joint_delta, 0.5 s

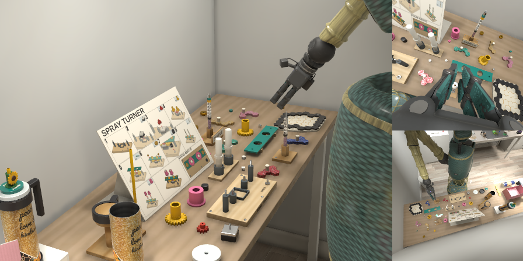R joints 161 17 7 131 23 -3 122, 654 -172 220, 48 30 -82, 53 -85 0, 13. Torso joints 553. Base. Camera -673 1050 926, 76 -50 -41, -56 -83 -3

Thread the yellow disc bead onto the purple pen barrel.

R503512492511495507492487 B500500500
